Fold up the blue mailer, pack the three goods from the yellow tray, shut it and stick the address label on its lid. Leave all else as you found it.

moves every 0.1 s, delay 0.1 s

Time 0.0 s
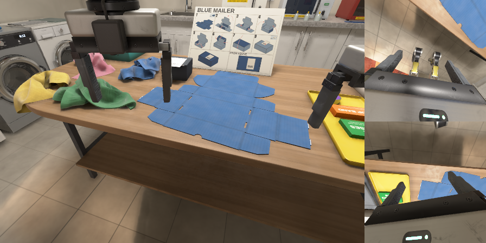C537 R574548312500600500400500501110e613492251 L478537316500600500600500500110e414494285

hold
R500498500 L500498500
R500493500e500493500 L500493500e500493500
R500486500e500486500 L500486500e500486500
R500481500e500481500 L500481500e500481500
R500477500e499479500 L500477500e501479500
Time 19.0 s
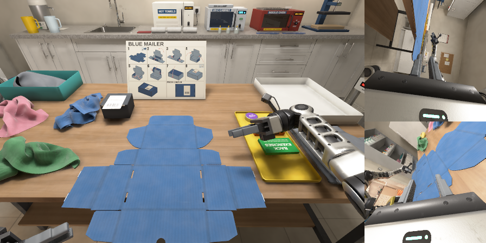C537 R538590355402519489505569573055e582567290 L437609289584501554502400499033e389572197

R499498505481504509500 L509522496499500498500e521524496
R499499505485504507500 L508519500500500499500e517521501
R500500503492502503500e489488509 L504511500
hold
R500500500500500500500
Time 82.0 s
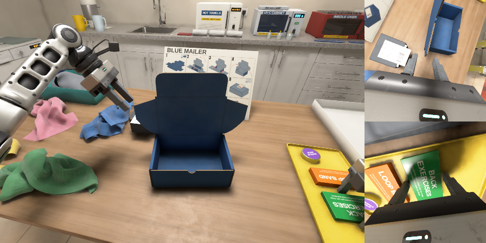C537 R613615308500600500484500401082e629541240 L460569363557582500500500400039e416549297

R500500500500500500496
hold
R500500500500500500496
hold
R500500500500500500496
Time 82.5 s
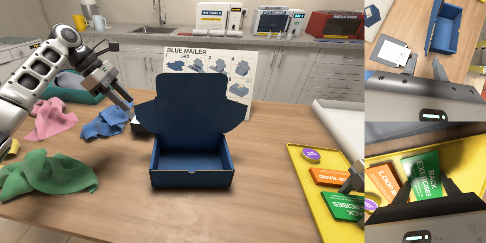C537 R613615308500600500484500401075e629541240 L460569363557582500500500400039e416549297

hold
R500499500
R500492500
R500483500
R500478500
R500478500
R500485500
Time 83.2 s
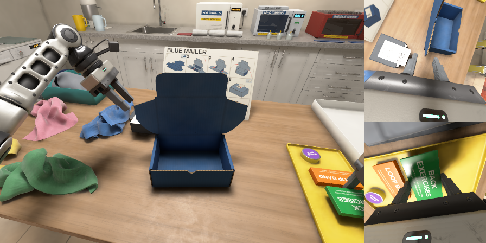C537 R613607308500600500484500401075e629538239 L460569363557582500500500400039e416549297

R500494500
hold
hold
R477494509500510500500
R453488517500520500500e494513527
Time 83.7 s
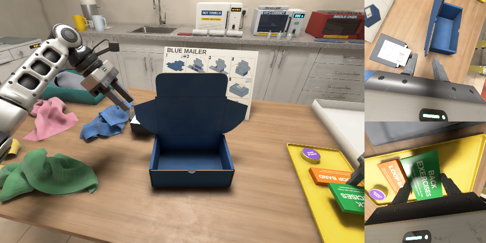C537 R609604309499600500478500402075e629539241 L460569363557582500500500400039e416549297

R445486520500522499500e491515534
R446487519500522500500e487516538
R446487519500523500500e483516541
R445486519500523500500 L500499500
R446486519500523500500
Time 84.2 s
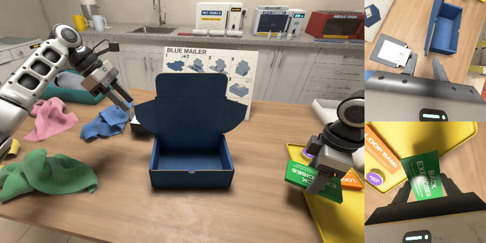C537 R578597320501600500439500420075e621548262 L460569363557582500500500400039e416549297

R446487520500524501500
R445487521500524501500
R443488521500524500500
R442492522500525500500e459495540
R442495523500525500500e456490537
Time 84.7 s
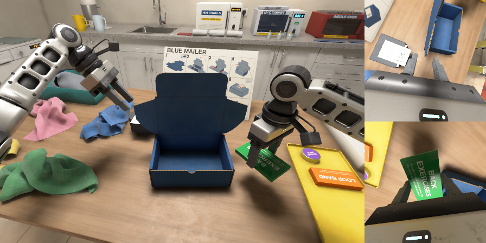C537 R547591332500600499410500456075e600551286 L460569363557582500500500400039e416549297

R444496524501524500500e452495532
R446499524501523501500e451498526
R452505521501520501500
R459512518501517501500
R475526511500511500500
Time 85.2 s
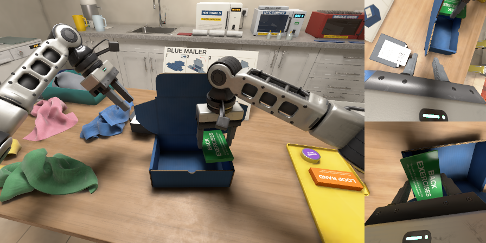C537 R519592344500600500400500495075e574550299 L460569363557582500500500400039e416549297

R491538504500504500500
R500544501
R501542500
R500533500
R500522500
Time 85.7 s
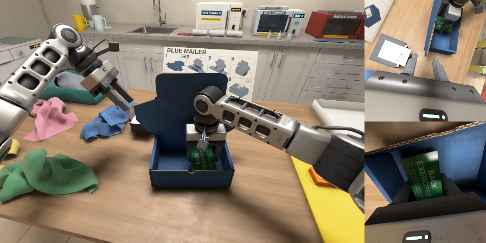C537 R517613345500600500400500499075e571559297 L460569363557582500500500400039e416549297

R501511500
hold
hold
hold
R500500500500500500510
R500500500500500500508
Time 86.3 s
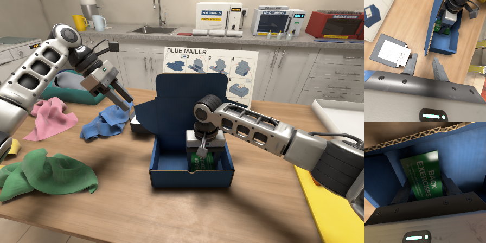C537 R517616345500600500400500499079e570561297 L460569363557582500500500400039e416549297

hold
hold
R500495500
R500473500e504486504
R501450500e506476507
